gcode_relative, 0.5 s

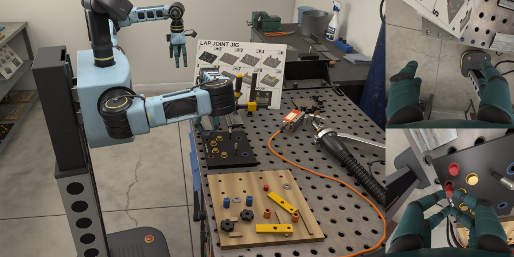R 393 -7 61, -9 -20 -98, 90 -43 1, 10, tips 18 -13 130, 19 13 131, -19 7 128, -19 -5 128. L 387 418 207, 0 0 -100, 0 -100 0, 112, tips 19 66 131, 19 -66 131, -19 -66 131, -19 66 131. Base. Camera 47 -1071 777, 22 82 -53, 96 -27 -1

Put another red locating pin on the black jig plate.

T1 G91 G1 X-0.4 Y-0.3 Z-13.3 A0.0 B0.0 C0.0 S0.0
